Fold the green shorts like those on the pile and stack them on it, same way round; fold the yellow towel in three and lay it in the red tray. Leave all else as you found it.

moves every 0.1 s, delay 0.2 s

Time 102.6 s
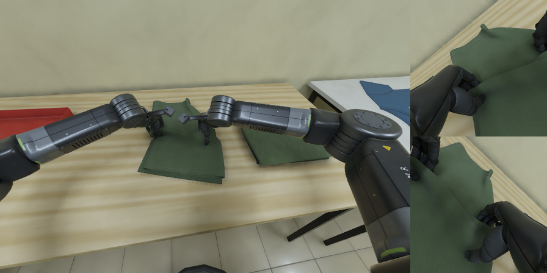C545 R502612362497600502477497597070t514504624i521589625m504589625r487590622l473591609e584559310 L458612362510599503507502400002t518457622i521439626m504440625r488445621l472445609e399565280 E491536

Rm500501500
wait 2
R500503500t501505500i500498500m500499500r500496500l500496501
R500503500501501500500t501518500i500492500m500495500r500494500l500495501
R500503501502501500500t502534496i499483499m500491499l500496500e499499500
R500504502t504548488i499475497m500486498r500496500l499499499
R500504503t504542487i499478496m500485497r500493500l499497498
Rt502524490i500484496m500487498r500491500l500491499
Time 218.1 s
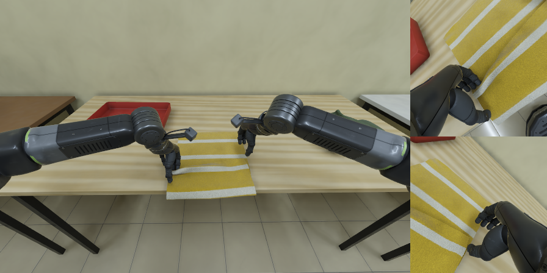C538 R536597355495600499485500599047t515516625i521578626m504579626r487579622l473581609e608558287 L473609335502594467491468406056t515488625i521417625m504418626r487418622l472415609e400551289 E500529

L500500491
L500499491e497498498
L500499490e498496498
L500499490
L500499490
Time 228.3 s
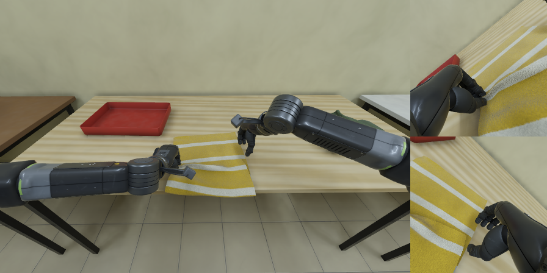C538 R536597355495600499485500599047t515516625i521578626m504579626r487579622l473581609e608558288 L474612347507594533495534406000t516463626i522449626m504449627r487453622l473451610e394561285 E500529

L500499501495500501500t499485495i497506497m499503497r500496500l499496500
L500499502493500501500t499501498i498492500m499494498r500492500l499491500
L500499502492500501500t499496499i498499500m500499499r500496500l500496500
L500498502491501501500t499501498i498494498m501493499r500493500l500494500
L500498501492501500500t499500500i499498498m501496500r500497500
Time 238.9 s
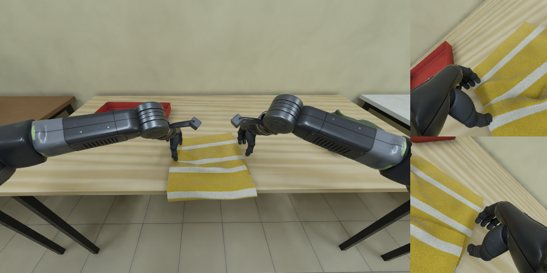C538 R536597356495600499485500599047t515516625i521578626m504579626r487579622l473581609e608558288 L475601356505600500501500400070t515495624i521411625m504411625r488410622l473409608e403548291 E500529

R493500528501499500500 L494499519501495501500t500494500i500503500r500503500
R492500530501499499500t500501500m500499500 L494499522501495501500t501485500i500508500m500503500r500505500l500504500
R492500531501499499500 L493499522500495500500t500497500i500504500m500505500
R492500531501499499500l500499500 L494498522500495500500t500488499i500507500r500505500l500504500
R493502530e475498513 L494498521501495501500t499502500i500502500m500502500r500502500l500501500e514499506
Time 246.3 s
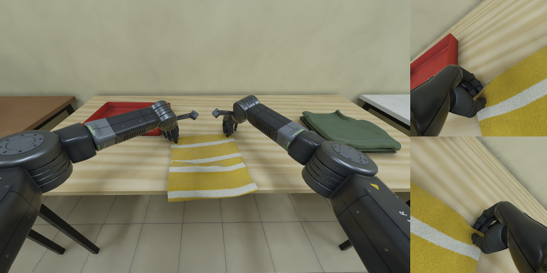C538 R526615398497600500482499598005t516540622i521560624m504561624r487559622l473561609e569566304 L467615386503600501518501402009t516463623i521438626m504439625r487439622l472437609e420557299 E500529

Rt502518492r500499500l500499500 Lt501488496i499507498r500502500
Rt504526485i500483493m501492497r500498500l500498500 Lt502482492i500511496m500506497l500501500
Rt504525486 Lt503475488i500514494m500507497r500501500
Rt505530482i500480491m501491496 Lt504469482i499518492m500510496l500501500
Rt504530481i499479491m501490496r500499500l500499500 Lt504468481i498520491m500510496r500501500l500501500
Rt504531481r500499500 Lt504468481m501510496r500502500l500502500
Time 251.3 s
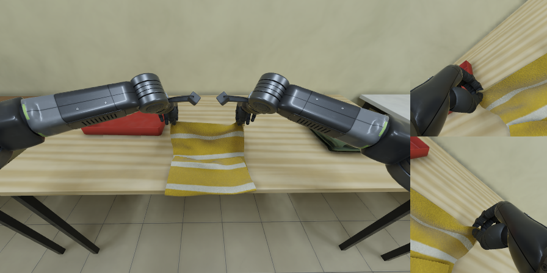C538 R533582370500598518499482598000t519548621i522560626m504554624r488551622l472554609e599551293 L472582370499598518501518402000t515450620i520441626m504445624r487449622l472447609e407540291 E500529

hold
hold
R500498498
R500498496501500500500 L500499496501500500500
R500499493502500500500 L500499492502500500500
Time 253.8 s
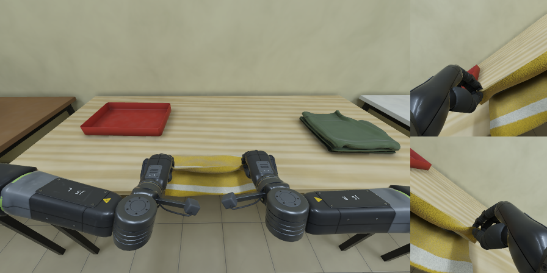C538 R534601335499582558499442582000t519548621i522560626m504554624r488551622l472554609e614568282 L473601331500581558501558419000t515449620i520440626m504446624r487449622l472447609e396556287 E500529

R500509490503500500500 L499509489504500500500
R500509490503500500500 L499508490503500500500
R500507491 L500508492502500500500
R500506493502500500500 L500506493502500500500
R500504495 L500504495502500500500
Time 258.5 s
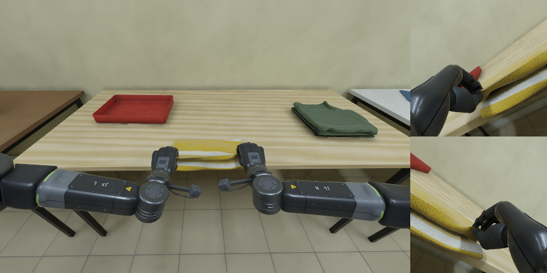C538 R534608356499575566499434575000t519549621i522560626m504554624r488551622l472554609e610572284 L473608350499575566501566425000t515449620i520440626m504446624r487449622l472447609e400561289 E500529

R500497499498500500500t497487503i499498499m500505501r500509500l501507500 L499498499498500500500t500515504i501501499m500495501r500492500l499492500
R500497498498500500500t497486503i501497499r500506500l500506500 L500497499498500500500t499516505i500503499m500496501r500494500l500494500
R500496498498500500500t496481503i500501499m500509501r500508500l500507500 L500496499498500500500t499522505i499498499m500491501r500492500l500492500
R500496498498500500500t497489502i500501500m500504501r500502500l500503500 L500496499498500500500t499511502i499499500m500497500r500497500l501497500
R500496498498500500500t499492501i500506500m500506500r500506500l500507500 L500496499498500500500t500508500i500493500m500494500r500493500l500493500
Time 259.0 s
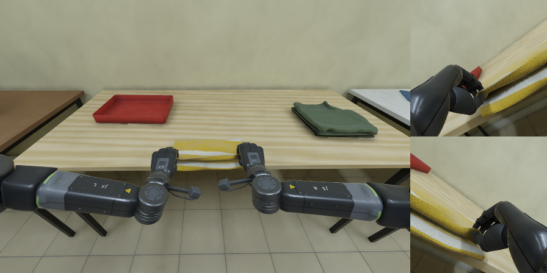C538 R534609356499575566499434575004t517540623i521559626m504558625r488559622l473560609e610573284 L472609350499575566501566425003t515460623i522441625m504442625r487442622l472440609e399561289 E500529

R500496498498500500500t500499500i500503500m500501500r500503500l500503500 L500497498498500500500t500499499i500499500m500500499r500499500l500499500
R499497498497500500500t501497500i500507500m500505500r500507500l500507500 L500497498497500500500t500503499i500494500m500494500r500494500l500494500
R499497497497500500500t501500500i500502500m500501500r500502500l500502500 L500497498497500500500t500500499i500498500m500498500r500498500l500498500
R500497496497500500500t500495500i500507500m500506500r500506500l500506500 L500496498497500500500t500506500i500493500m500493500r500493500l500493500
R500496496497500500500t500499500i500501500m500501500r500501500l500501500 L500497497497500500500t500502500i500498500m500498500r500498500l500498500
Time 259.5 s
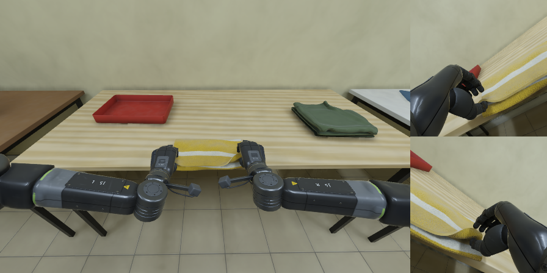C538 R534608356499578563499437578021t515528625i521564625m504564625r488565622l472567609e610571284 L472608349499578563501563422019t515471624i521437625m504436625r487436622l472434609e399560289 E500529

R500496495496500500500t500494500i500506500m500507500r500506500l500506500 L500497496496500500500t500507500i500493500m500493500r500493500l500493500
R500497494496500500500t500499500i500501500m500501500r500501500l500501500 L500497495496500500500t500502500i500498500m500498500r500498500l500498500
R500497493496500500500t500494500i500506500m500507500r500506500l500506500 L500496496496500500500t500507500i500493500m500493500r500493500l500493500
R500497493497500500500t500499500i500501500m500501500r500501500l500501500 L500497496497500500500t500502500i500498500m500498500r500498500l500498500
R500497493497500500500t500493500i500506500m500506500r500506500l500506500 L500497495497500500500t500507500i500493500m500493500r500493500l500493500e500493500
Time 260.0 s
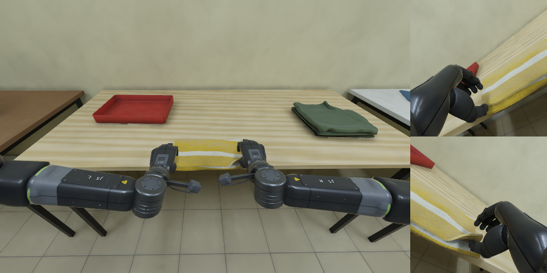C538 R534607354499582558499442582033t515523625i521571625m504571626r487571622l472573609e611569284 L472607348499582558501558418034t515477624i521429625m504428625r487428622l472426609e398558288 E500529

R500497492497500500500t500499500i500501500m500501500r500501500l500501500 L500497495497500500500t500502500i500498500m500499500r500499500l500499500
R500496491497500500500t500493500i500506500m500506500r500506500l500506500 L500496495497500500500t500507500i500493500m500494500r500494500l500494500
R500497490497500500500t500499500i500501500m500501500r500501500l501501500e501494500 L500497494497500500500t501502500i500499500m500499500r500499500l500499500
R500497491497500500500t500494500i500506500m500506500r500506500l501506500 L500497494497500500500t501507500i500494500m500493500r500493500l501495500
R499498491497500500500t501499500i500501500m500501500r500501500l500501500 L500497495497500500500t500502500i500499500m500498500r500498500l500498500
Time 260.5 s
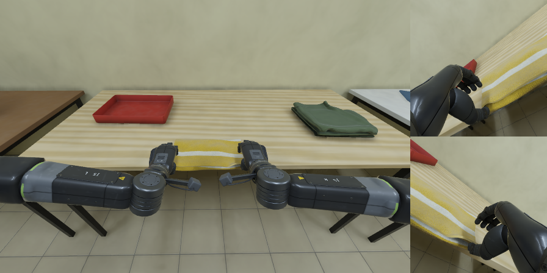C538 R534606350499585553499447585042t515518625i521575625m504576626r487576622l472578610e612568283 L473606346499585553501553415045t514483624i521423625m504423625r487423622l472421609e398555288 E500529

R500497493t501493500i500506500m500506500r500506500l500506500 L499497497t500505500i500495500m500495500r500495500l500496500
R500498495i500505500r500505500l500505500 L499498497499500500500l500497500
hold
hold
hold
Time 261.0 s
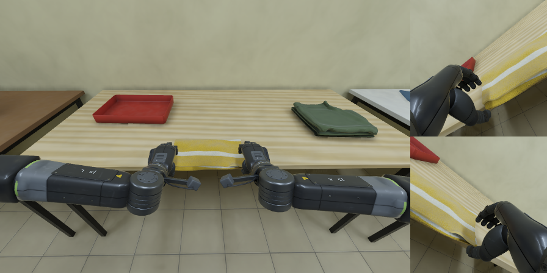C538 R534605346499586550499450586056t515511625i521582626m504582626r487583622l472586610e612566283 L472605344499587550501550413058t515489624i521417626m504417625r487416622l472414609e397554288 E500529

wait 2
R499500500 L501500499501500500500
R499501500502500500500 L501502500503500500500
R498504501505500500500 L501505500506500500500
R498508501508500500500 L502508500508500500500
R497511501511500499500 L503510500510500500500
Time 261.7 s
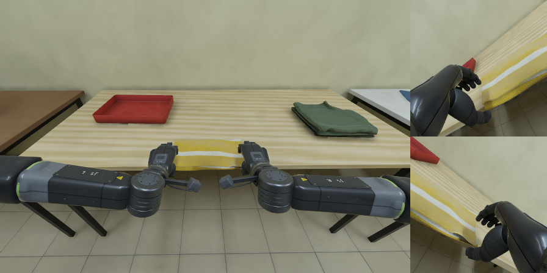C538 R534606347499586552499448586059t515510625i521584626m504584626r487585622l473587610e612567283 L473606344499586552501552414059t515490624i521416625m504416625r487415622l473413609e398555288 E500529

R497512502512500500500 L502512501511500500500
R496512502512500500500 L502512501512500500500e508517504
R497512502512500500500i500499500r500499500 L501512500512500500500i500501500m500501500e509516504
R498512502510500500500 L501512500510500500500e508515504
R499513502508500500500t500501500i499500500m500499500l500499500e494511501 L501513501508500500500t500499500i499500500m501500500r500501500l500501500e507515503
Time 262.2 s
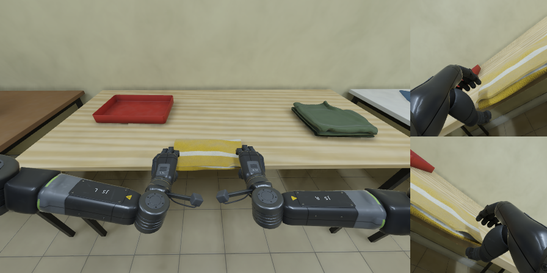C538 R532611348499575567499433575059t515509625i521584625m504584626r487585622l473587610e610575283 L474611345499575566501566425060t515490624i521416625m504416625r487415622l473413609e400563290 E500529

R499512503506500500500t500506500i500498500m501498500l500498500 L501512502507500500500i500501500m500501500e506513502
R499511502506500500500t500501500i500499500m500499500r500499500l500499500 L500512501506500500500l500501500
R500511502505500500500t500503500i500497500m500498500l500499500 L499511501505500500500t500499500r500501500
R500510501505500500500t500499500i500500499m500500499 L499510501504500500500
R500507501i500501500 L500506501503500500500
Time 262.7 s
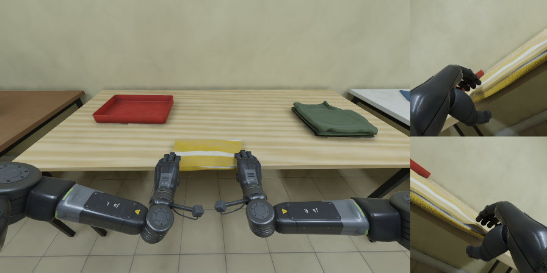C538 R532617350499565576499424565055t515512625i521582626m504582626r487584622l473586610e608580284 L474617346499566575501576434058t515490624i521417625m504417625r487416622l473415609e404569291 E500529

R501504500502500500500i500501500m500501500 L500504499502500500500
R501501497 L500501498
R500500493 L500501496
R500499491 L500500495i500501500m500501500
R500499490 L500499494
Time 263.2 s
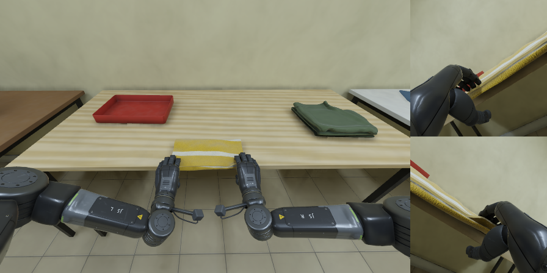C538 R532620350499562578499422562056t515512625i521583625m504583625r487583622l473585610e607584283 L474620347499562578501578438058t515489624i521417625m504417625r487417622l473415609e405573291 E500529

R500499491 L500499494i500502500
R500499491i500499500m500498500 L500499493m500502500
R500499491e500499500 L500500494
R500499491t500502500i500497500m500497500r500497500l500499500 L499499495t500497500i500503500m500503500r500503500l500502500
Rt500503500i500498500m500499500r500494500l500495499 L499498497501500500500t500496500i500502500m500501500r500506500l500506500
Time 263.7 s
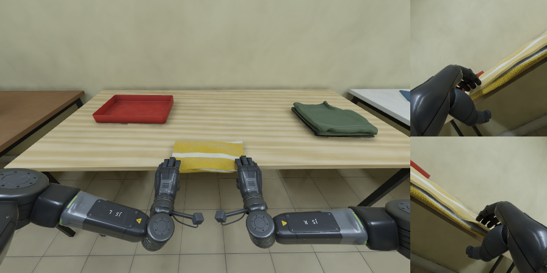C538 R532620346499562578499422562056t515512625i521583625m504583626r487583622l473585610e608585282 L474620344499563578501578437057t515489624i521417626m504417625r487417622l473415609e405574291 E500529

R500498498501500500500t500509499i500495500m500498499l500495499 L500497499t500491500i500504500m500502500
R500497501t500503500m500495500r500497500l500498500 L500497501t500496500i500504500m500505500l500502500e502497502
R500496502t500503500i500497500m500497500r500497500l500497500 L500496502501500499500t500497500i500503500m500502500r500503500l500503500e501496502
R500496502501500500500t500508499i500494500m500495500r500496500l500495500 L500496501t500492499i500506499m500504499r500504500l500504500
R500496501t500504500i500496500r500495500l500496500 L500496501501500500500t500497500i500504500m500504500r500505500l500503500
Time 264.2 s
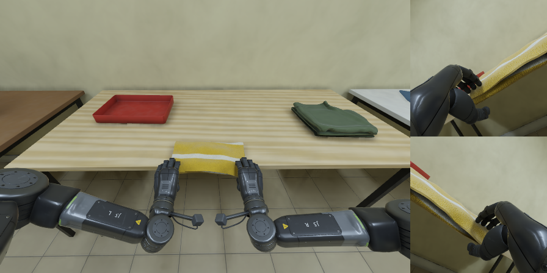C538 R532619345499562579499421562047t515518624i521579625m504580625r487578622l473581609e608584282 L474619344499562579501579438047t515482624i521421626m504421625r487422622l473420610e405573291 E500529

R500496501501500500500i500495500m500495500l500497500 L500496501t500497500i500505500m500505500l500503500
R500496501t499502500i500495500m500495500r500496500l500496500 L500496501501500500500t500498500i500504500m500504500r500504500l500504500
R500496501501500500500i500495500m500495500 L500496501501500500500i500505500m500505500
R500496501t500504500i500495500m500495500r500495500l500495500 L500496501t500497500i500505500m500505500r500505500l500504500
R500496501501500500500t500503500i500496500m500495500 L500496501501500500500t500497500i500505500m500505500l500504500
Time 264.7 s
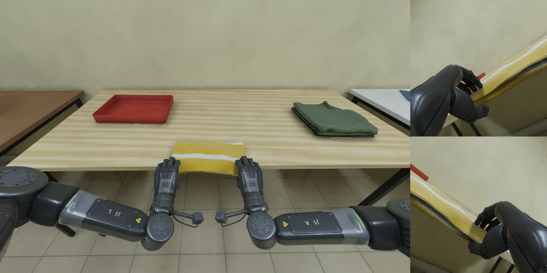C538 R532618346499561580499420560034t515523624i521571626m504573625r487571622l473573609e608584282 L474618345499561580501580439035t515477624i521428625m504427625r487429622l473427610e405572291 E500529

R500496501501500500500t500503500m500499500r500495500l500495500 L500496501i500505500m500505500r500505500l500504500
R499496500t501511498i500493499m500497499r500495500l500495500 L499496501501500500500t500497500i500505500m500505500l500504500
R499496500501500500500t502519495i500489497m500495498l500495500 L499496501501500500500t500497500i500505500m500505500r500505500l500505500
R499496501t502519494i500489497m500494498r500497500 L500496501t500497500i500505500m500505500
R500496501501500500500i500492498m500494499r500497500l500497500 L500496501501500500500t500497500i500505500m500505500r500505500l500505500
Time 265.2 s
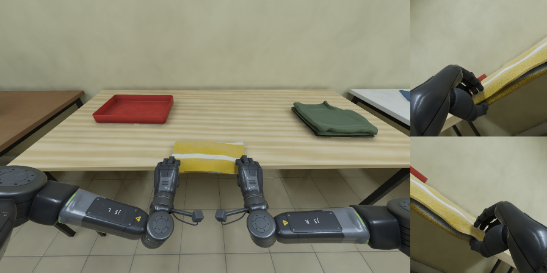C538 R532616346499560580499420560021t515530624i521565625m504569625r487565622l472567609e608583282 L474616345499560580501580440025t515474624i521434625m504433625r487435622l473432610e405572291 E500529

R500496501501500500500r500497500l500497500 L500497501t500497500i500505500m500505500l500504500
R500496501t500507498i499494499m500497500r500497500 L500497500501500500500t499496501i500503500
Rt500508497i499493498m500497499r500497500l500498500
Rt500509497m500497499l500498500 Lt500495500
Rt501510497i500492498m500496499r500497500l500498500 Lt501492498i500507499m500504499r500506500l500506500
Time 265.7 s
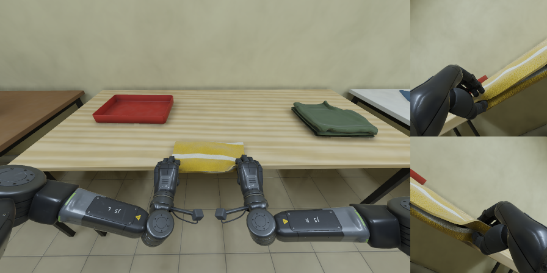C538 R532615347499558581499419558006t516540621i521560624m504563624r487561622l472562609e608583282 L474615346499559581501581441015t515470625i521440626m504439626r487440622l473438610e404572291 E500529

Lt502485495i499511497m500507498r500508500l500508500
Rl500499500 Lt502481492i499514495m500508497l500508500
Rt501511496i500491497m500496499r500498499l500498500 Li499511496r500505499
Lt502485494
hold
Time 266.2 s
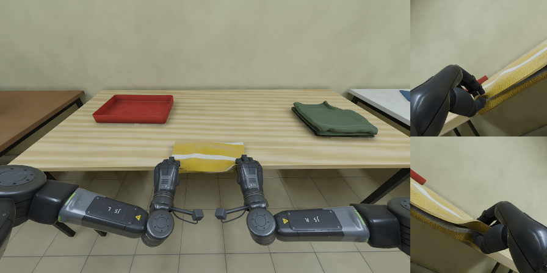C538 R532615348499558581499419558005t517540622i521559625m504561624r487558622l472559609e608583282 L474615346499558581501581442002t515462623i521445625m504444624r487449622l472447610e404572291 E500529

Ri499490497m501496499r500498500
Rt500512496l500499500 Li500511496m501505498r500501500l500501500
R500499499 Lt502484494
Rm500495499 Li499511496
Ri499489496r500498499l500499500
Rt501513495m500495498 L500499500l500501500
Rm500495498l500499500 Lm500505498
hold
hold
R499499500
Lr500501500
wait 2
Rt501512496i500490497 Lt502485495i500510497m500505499r500499500l500499500
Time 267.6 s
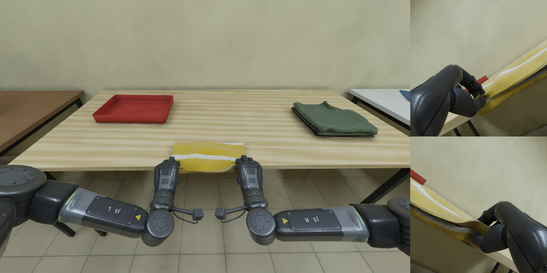C538 R532615348499559581499419559004t516540622i520559625m504560625r487556622l472556609e608583282 L474615346499558581501581442002t515462623i521445625m504445624r487451621l472449610e404572291 E500529

R500499499501500500500t500504499i500495498m500498499r500502500l500503500 Lt501493498i500504498m500501500r500495500l500495500
Rt499495501i501500500m500501500r500505500l500507500 L499499499501500500500t500501501i500497500m500497501r500491500l500494500
R500499499501500500500t499491502i500502500m500502500r500507500l500507500 Lt500503501i500496500m500496500r500491500l500491500
R500498499t499488502i500505500m500505500r500508500l500508500 L500499499501500500500t500507501i500492500m500492500r500490500l499491500
R500498499501500500500t499491501i500504500m500503500r500504500l501503500 L500498499501500500500t500505501i500496500m500496500r500496500l500495500
R500498499502500500500t499492500i500506500m500505500r500505500l501506500 Lt500507500i500492500m500493500r500494500l500493500
R500498498t500498500i500502500m500502500r500501500l500502500 L500498498501500500500t500502500i500498500m500499500r500498500l501497500
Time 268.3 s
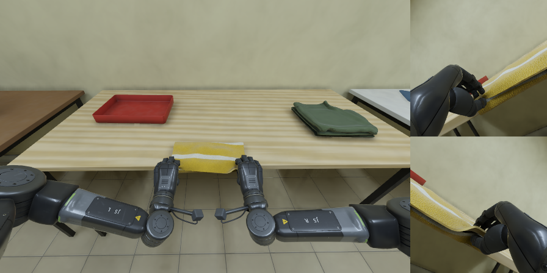C538 R532615347499558582499418558014t515532624i521561625m504562625r487562622l472564609e608583282 L474615346499558582501582442009t515465624i521441625m504441625r487441621l472440610e404572291 E500529

Rt500496500i500505500m500505500r500505500l500506500 L500498498502500500500t500505500i500495500m500494500r500493500l500493500
R500499498501500500500t500499500i500502500m500503500r500503500l500503500 Lt500502500i500499500m500498500r500497500l500498500
R500499498503500500500t500495500i500506500m500506500r500506500l500506500 L500499498502500500500t500506500i500494500m500494500r500493500l500493500
R500500497503500500500t500498500i500502500m500502500r500502500l500502500 L500499497503500500500t500502500i500499500m500499500r500499500l500498500
R500500496503500500500t500494500i500506500m500506500r500506500l500506500e498501501 L500500496504500500500t500507500i500494500m500494500r500494500l500493500e499510496
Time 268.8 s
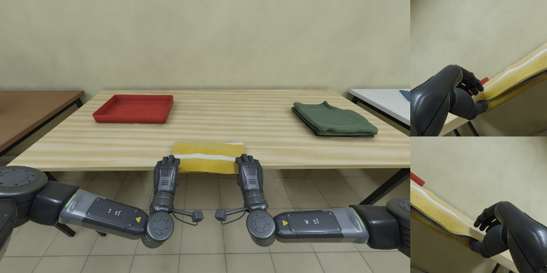C538 R532615347499556583499417556029t515525624i521568625m504569625r487569622l473571609e608584282 L474614346499556583501583444024t515472625i521434625m504434625r487433621l472432610e405572291 E500529

R500500496503500500500t500498500i500502500m500502500r500502500l500502500 L500500496504500500500t500502500i500499500m500498500r500499500l500499500e497513495
R499500496504500500500t500494500i500506500m500506500r500506500l500506500 L499501496503500500500t500507500i500493500m500493500r500493500l500494500e497513494
R499500495504500500500t500498500i500502500m500501500r501502500l500502500 L500500496503500500500t500501500i500499500m500499500r500499500l500499499e498511495
R500500495503500500500t500494500i500506500m500506500r501506500l500506500 L500500496503500500500t500506500i500493500m500494500r500494500l500494499
R500500495503500500500t500498500i500502500m500502500r500502500l500501500 L500501495504500500500t500502500i500499500m500499500r500499500l500499500
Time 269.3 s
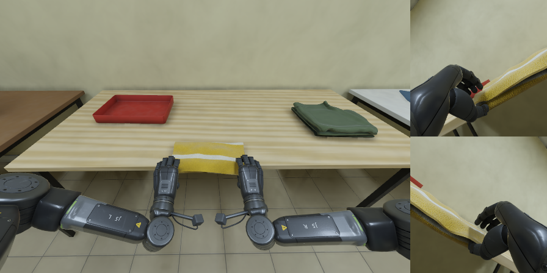C538 R532615346498551586499414551039t515520624i521574625m504574625r487574622l472576609e607585282 L474615345499551586500586449034t515478625i521429625m504428625r487428621l472426610e404577289 E500529

R500501495503500500500t500493500i500506500m500507500r500506500l500505500 L500501495504500500500t500507500i500493500m500493500r500493500l500494500
R500501495504500500500t500498500i500501500m500501500r500502500l500501500 L500501495503500500500t500502500i500499500m500499500r500499500l500499500e499510497
R500501495504500500500t501493500i500506500m500506500r500507500l500506500 L500500495503500500500t500506500i500494500m500494500r500494500l500494500e497512495
R500501495503500500500t501498500i500502500m500501500r500502500l500502500 L499501495504500500500t500501500i500499500m500499500r500499500l500498500e497512494
R500500496504500500500t500493500i500507500m500507500r500506500l501504500 L499501496504500500500t500507500i500493500m500493500r500493500l500493500e498511494
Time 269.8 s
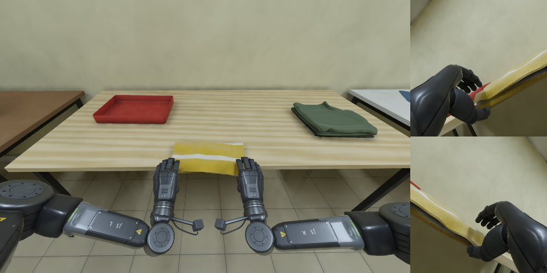C538 R532615344498545589499411545052t514513624i521580625m504581625r488581622l472582609e606588281 L474615343499546589500589454048t515484625i521422626m504422625r487421621l472420609e404582287 E500529

R500501495504500500500t500499500i500502500m500502500r500501500l500502500 L500501496504500500500t500502500i500499500m500499500r500498500l500499500e499511494
R500502495504500500500t500494500i500507500m500507500r500506500l501504500 L500502495504500500500t500507500i500494500m500493500r500493500l500494500e499512494
R500503495503500500500t500498500i500502500m500502500r500502500l500503499 L500502495504500500500t500502500i500498500m500498500r500498500l500499500e499511494
R500503496503500500500t500494500i500506500m500506500r500506500l500504499 L500503495503500500500t500507500i500493500m500493500r500493500l500494499e499511494
R499502496503500500500t500497500i500502500m500502500r500502500l500503499 L500502496503500500500t500503500i500497500m500498500r500498500l500498500e499510494
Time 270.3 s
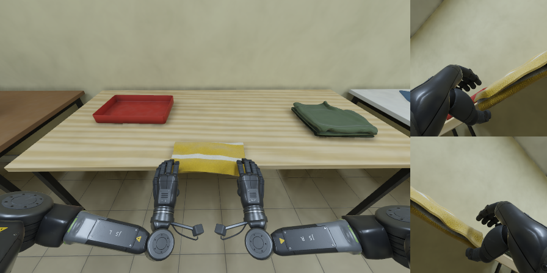C538 R532616342498540592500408540063t515508625i521586625m504586625r488586622l472588609e606589281 L474616341498541591500591459058t515490625i521417626m504417625r487416621l472414609e403587285 E500529

Rt500496500i500504500m500504500r500504500l500504499 L500501497t500507500i500494500m500494500r500494500l500494498
R500500498502500500500 L500500498502500500500i500496500
Rl500502499
hold
hold
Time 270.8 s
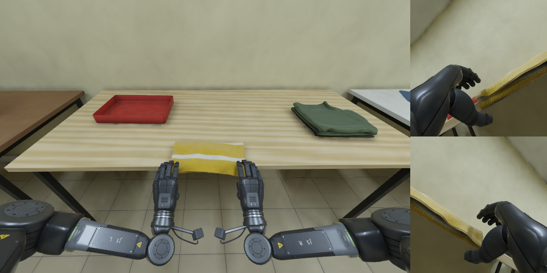C538 R532617341498536593500407536075t515502625i521592626m503592625r487592622l473593608e605591281 L474617340498537593500593463073t515498625i521409626m504409625r487409622l472407608e403591283 E500529

hold
R500500500t500502500i500499500m501499500 L500500500m500501500l500501500
R500501501501500500500t500507500i500497500m501498500r500498500l499501500 L500500502502500500500t501494500i500503500m501502500r500502500l500502501
R500502503503500500500t500501500i499500500m501500500 L500502504503500500500t501497500i500502500
R499504505505500500500t500506500i500496500m500497500r500495500l499499500 L500503506505500500500t501496500r500505500l500504501
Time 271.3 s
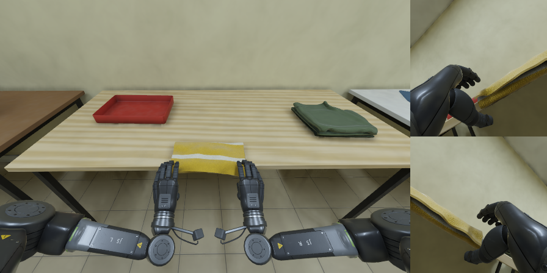C538 R532618341498536593500407536073t515504625i521591626m504592625r487592622l473591609e605591281 L474618340498536593500593464075t515498625i521409626m504409625r487408622l472407608e403591283 E500529

R500505508506500500500t500501500i500498500r500499500 L500503508506500500500t500500499i500501500m500502500r500502500
R500504509507500500500i500499500m500499500r500496500l500497501 L500502509507500500500t500497500i500504500m500505500r500505500l500504501
R500502509507500500500t500508500i500496500m500497500r500496500l500498500 L500502509506500500500t500496500
R500502509506500500500t500504500m500495500l500496500 L500501508506500500500t500495500i500504500m500505500r500505500l500504500
R500501510505500500500r500496500e492501505 L499500509505500500500t500496500i500504500l500503500
